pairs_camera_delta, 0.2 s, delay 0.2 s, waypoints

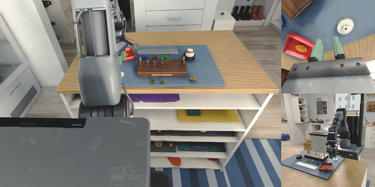R -99 -163 821, 5 72 69, -40 65 -65, 28. Base. Camera 503, -5 -73 -68

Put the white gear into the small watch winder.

position x=-5 y=+41 z=-33 rotation rx=-0.2 ry=+6.4 rz=+6.3 | base forward=+0 left=+0 turn_left=+0.0
